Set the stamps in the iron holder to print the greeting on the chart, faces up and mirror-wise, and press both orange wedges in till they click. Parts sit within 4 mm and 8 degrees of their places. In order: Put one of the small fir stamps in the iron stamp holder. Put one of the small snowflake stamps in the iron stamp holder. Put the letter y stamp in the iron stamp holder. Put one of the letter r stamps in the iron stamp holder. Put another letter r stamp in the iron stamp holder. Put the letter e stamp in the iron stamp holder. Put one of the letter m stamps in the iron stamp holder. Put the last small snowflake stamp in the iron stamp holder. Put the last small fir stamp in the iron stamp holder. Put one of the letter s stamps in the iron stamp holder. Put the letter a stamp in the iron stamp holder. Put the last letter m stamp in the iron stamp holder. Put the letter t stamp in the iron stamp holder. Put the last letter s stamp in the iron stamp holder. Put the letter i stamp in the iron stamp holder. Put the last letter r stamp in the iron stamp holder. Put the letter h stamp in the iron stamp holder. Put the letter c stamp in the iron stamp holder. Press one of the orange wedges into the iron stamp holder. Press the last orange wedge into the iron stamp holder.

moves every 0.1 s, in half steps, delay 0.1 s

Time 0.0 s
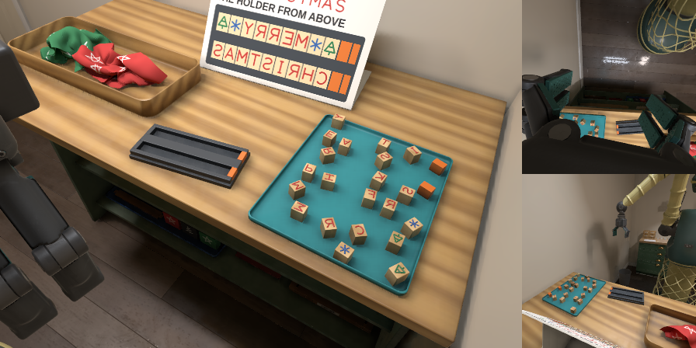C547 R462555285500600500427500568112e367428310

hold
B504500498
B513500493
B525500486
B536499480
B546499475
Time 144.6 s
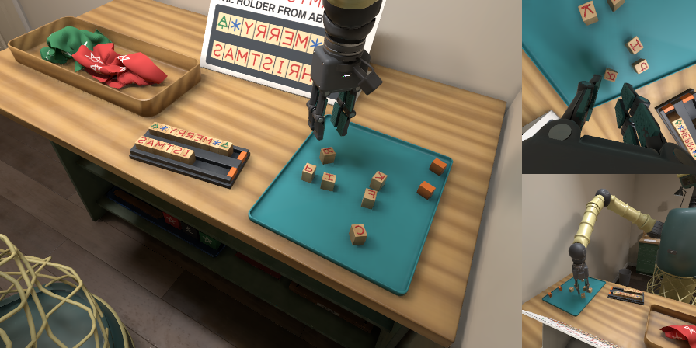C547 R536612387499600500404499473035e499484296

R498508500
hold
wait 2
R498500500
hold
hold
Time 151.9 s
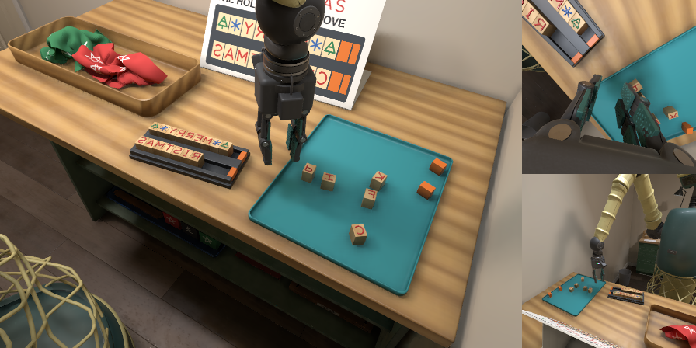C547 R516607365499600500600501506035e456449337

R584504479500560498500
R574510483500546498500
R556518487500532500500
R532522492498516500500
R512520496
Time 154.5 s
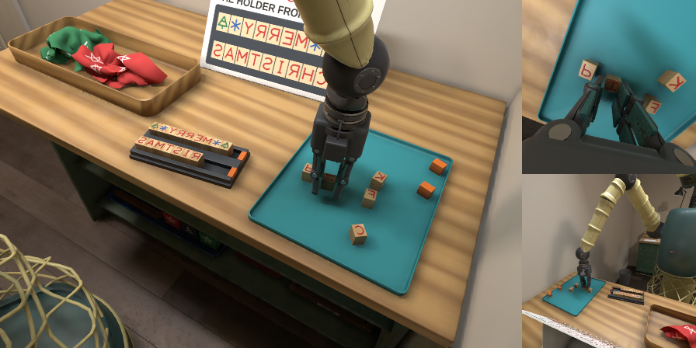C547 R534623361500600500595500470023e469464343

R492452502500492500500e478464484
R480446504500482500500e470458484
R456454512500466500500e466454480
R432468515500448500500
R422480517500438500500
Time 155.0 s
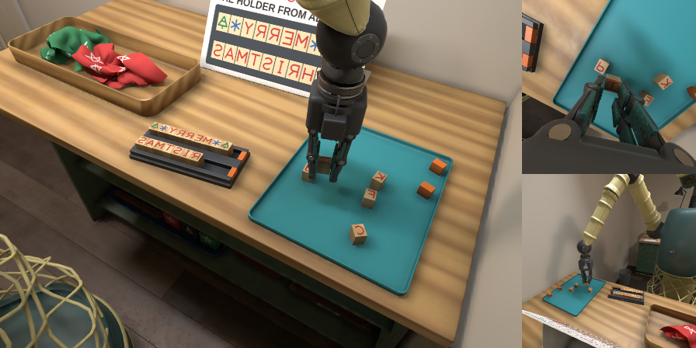C547 R527611363500600500600500490023e461453338

R422488519500432502500
R426496519500430502500
R428498517500430502500
R426498517500430502500e492482476
R424498517500430502500e492484478
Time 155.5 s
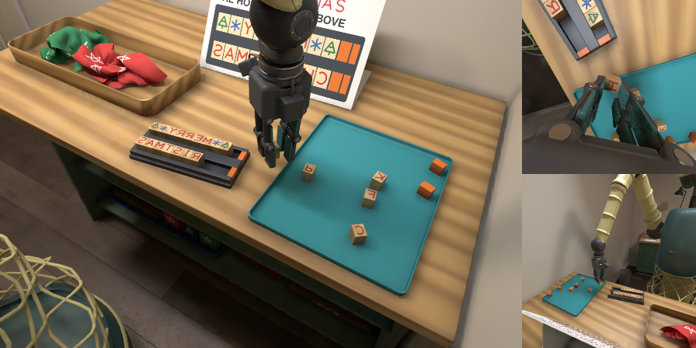C547 R506608367500600500585500553023e456446332

R424500517500434500500e488484486
R422502517500438500500
R426506517500448502500
R438512513500462502500
R462518508500480502500
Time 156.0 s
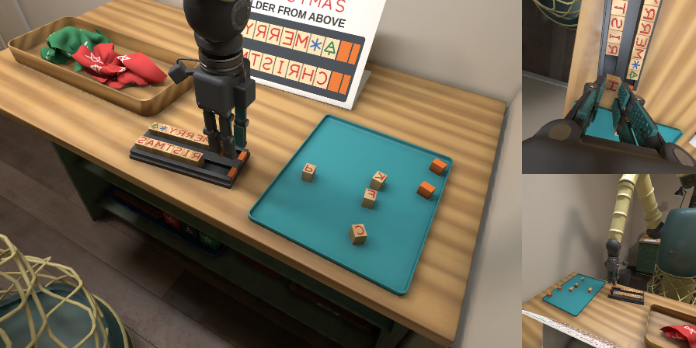C547 R485609372500600500542500591023e452443332

R484520504500494502500
R496516502
R500508500
R500504500
hold
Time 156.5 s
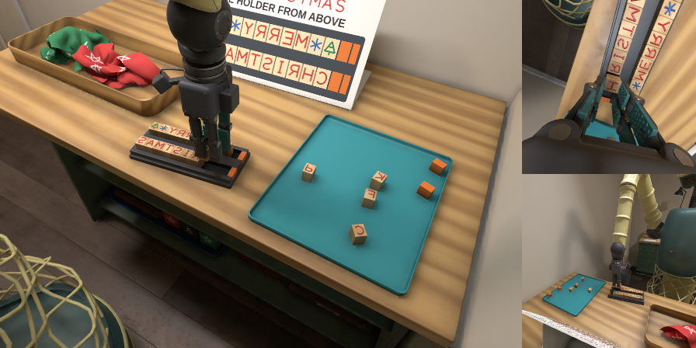C547 R482613373499600500537500593023e453445335

R500500500
hold
R498500500
R498508500500498498500
R500518500
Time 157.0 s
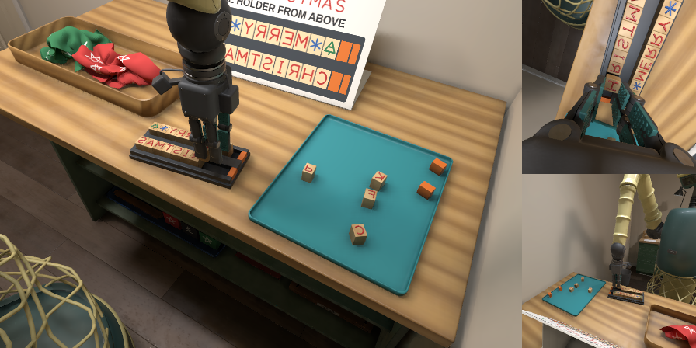C547 R482614373500600500536500593023e453446336

R500522500
R500522502
R498520500
R496518500
R496512502
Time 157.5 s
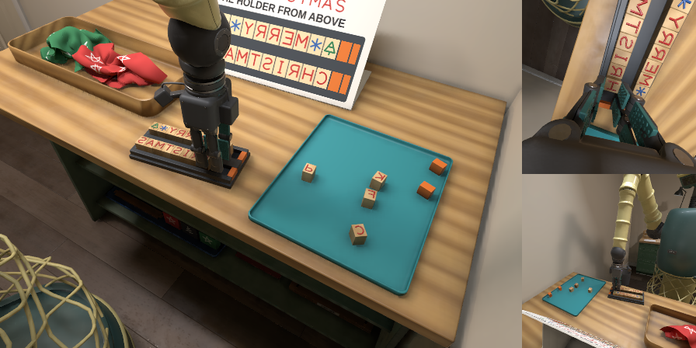C547 R481620373500600500536500593023e455450340

R498510502
R498504500
R498502500
hold
hold
R498500500500500502512
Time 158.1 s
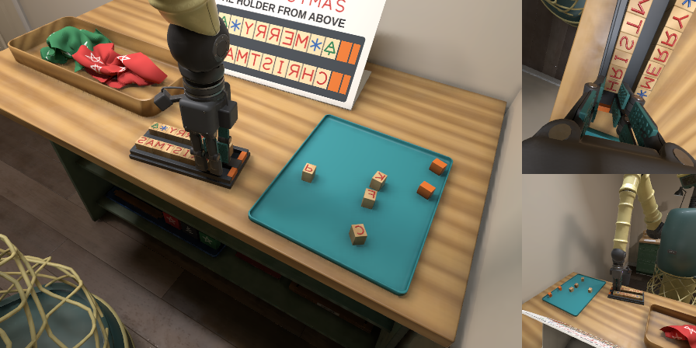C547 R481621373501600500536500593023e456451341

R498496500
R500486500
R502472500
R516458492500496498500
R534450480500492500500
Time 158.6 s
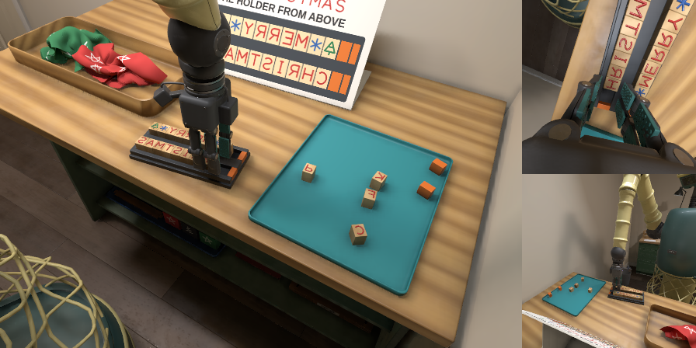C547 R481617373500600500535500593035e454447336

R562458465500488500500
R590470453500484500500e549498412
R602482447500480500500
R607492443500476500500
R605498441500476500500
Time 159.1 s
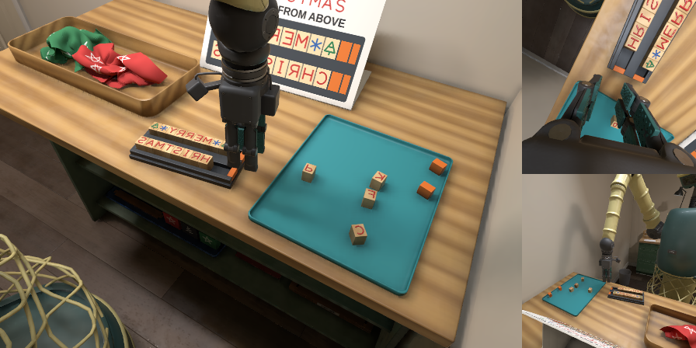C547 R503608361500600500521500598035e467447313

R605500443498476500500
R607500443498476500500
R607500443500476498500e551538420
R601502445500480498500e547542424
R592504449500484498500
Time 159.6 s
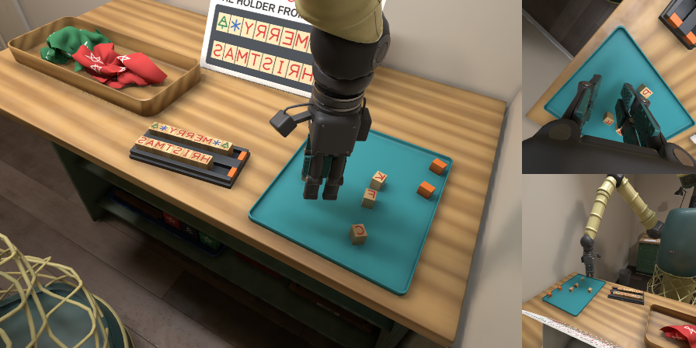C547 R533608345499600500498500600035e481457290

R576508461500488498500
R554512472500492498500
R530514486
R510516496
R500514502
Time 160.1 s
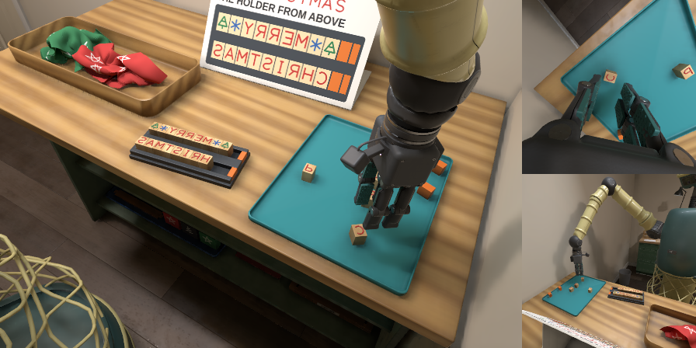C547 R548611336500600501490499600035e488465283

R500508502
hold
R498500500
hold
hold
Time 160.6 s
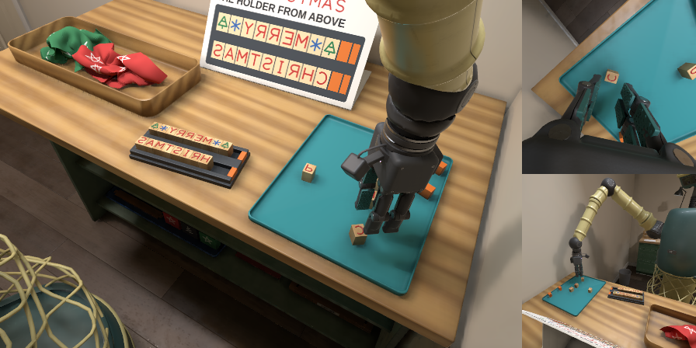C547 R548613336500600500490500600035e488465284

R500510500
R500522500500498500500
R498530500
R498532500
R500528502
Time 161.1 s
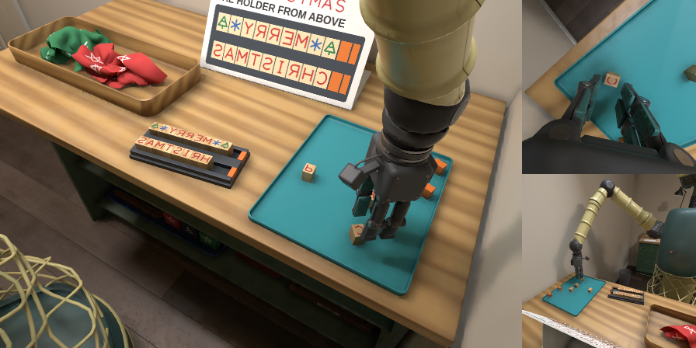C547 R548619336500600500489500599035e490468286

R500522502
R498512500
R500504500500500500483
R500502500
hold
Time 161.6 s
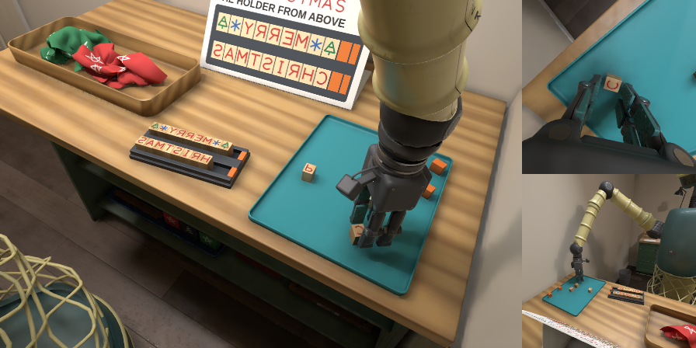C547 R548623336500600500489500599023e492471287

R500502500
hold
R500502500500500500494
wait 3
R498488502e496494494
R498472502e490484490
R494454502500502500500e482472490
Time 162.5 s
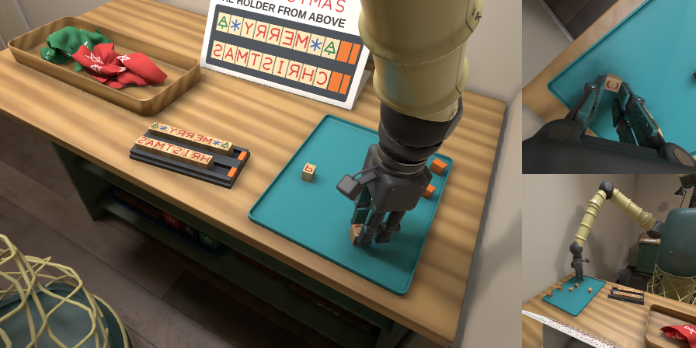C547 R548621337500600500489500599023e491469286

R484446508498504500500e474464494
R458454524498508500500
R432466539500512500500
R412476551500518500500
R397484557500524502500
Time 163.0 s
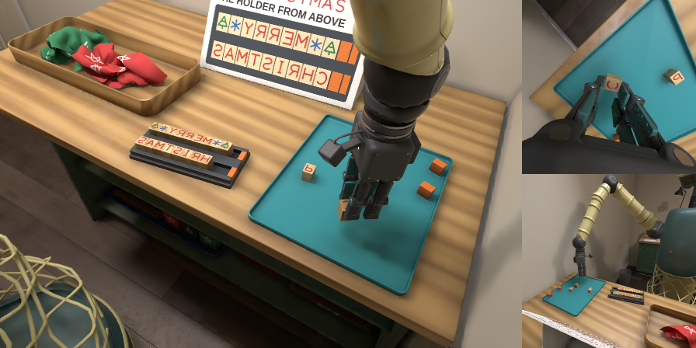C547 R537610343500600500497500600023e481457293

R393492559500526502500e451458574
R395496559500526500500e449464576
R393500559500528500500
R393500559500526502500
R399500557500522502500
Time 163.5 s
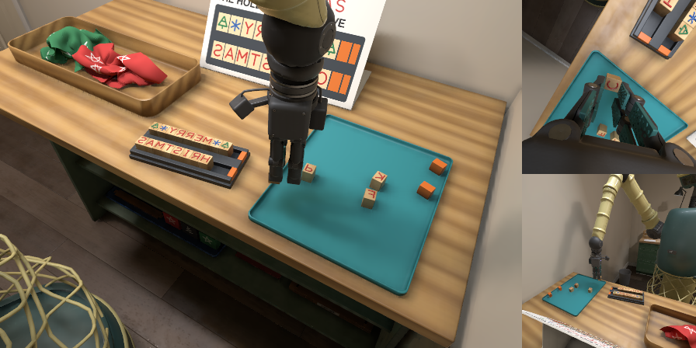C547 R508608359501600500523500597023e465446316

R408502553500520502500
R424508541502514502500
R444512531502508502500
R470516518
R488518508500502500500
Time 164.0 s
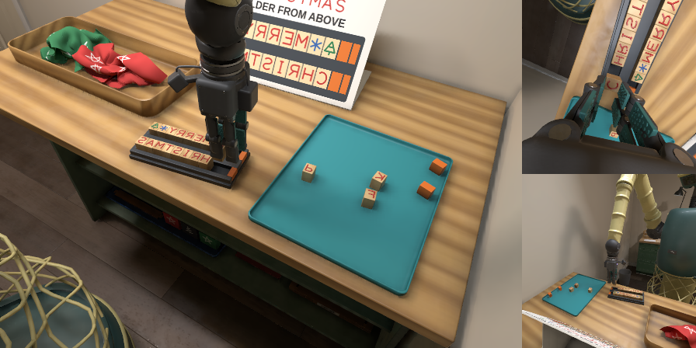C547 R487610371500600500536500593023e455444331

R498514502
R500508500
R500504500
hold
hold
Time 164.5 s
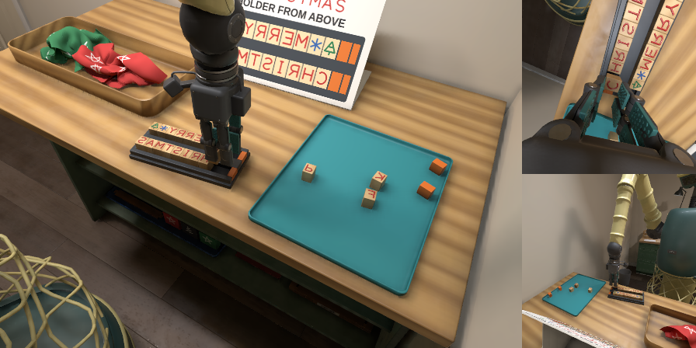C547 R487613371500600500536500593023e455446333

hold
R500508500
R500518498500498500500
R500524500e518516504
R500522500e516516506
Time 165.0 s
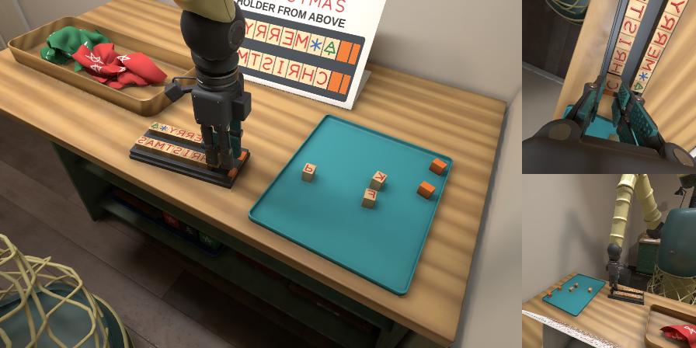C547 R487617371500600500536500593023e458448334

R498520500
R496516502
R496512502
R496512500
hold
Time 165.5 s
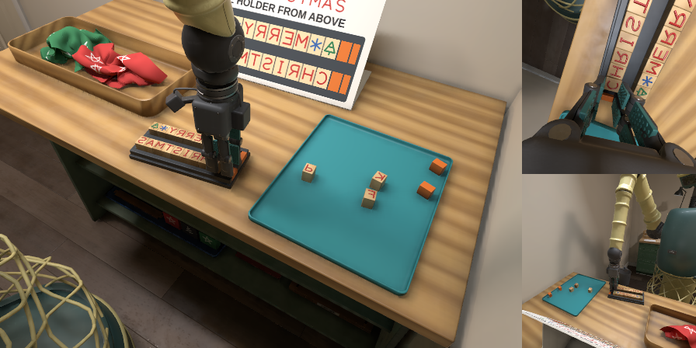C547 R486621371500600500536500593023e459451337

R498502500
hold
hold
R498500500500500500512
R498496500
R500484500
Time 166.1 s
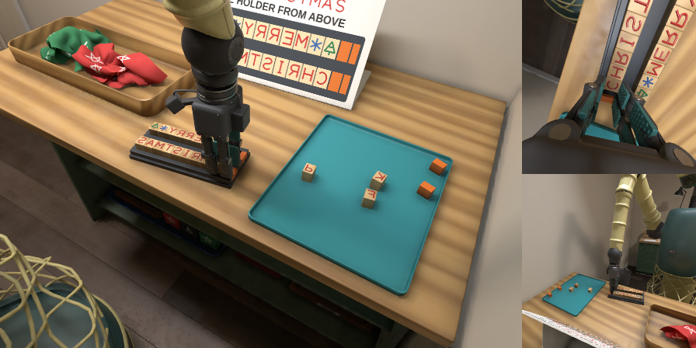C547 R486621371500600500536500593035e459451337

R504472500
R518458496500494500500
R540450494500486500500
R572458489500476500500
R600472485500468500500
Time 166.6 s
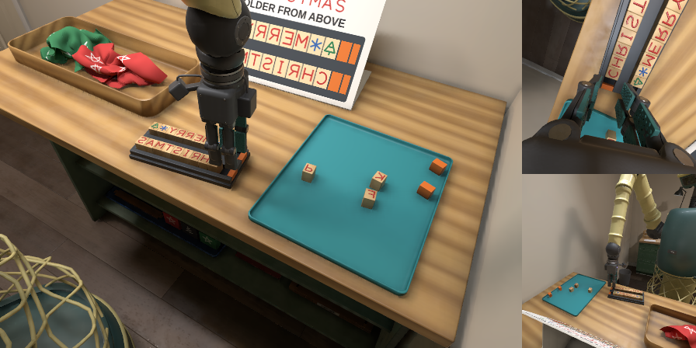C547 R492611370500600500528500596035e460446325

R616484483500462502500
R620492483500456500500e577542419
R620498481500454500500
R620500483500452498500
R620500483500450498500
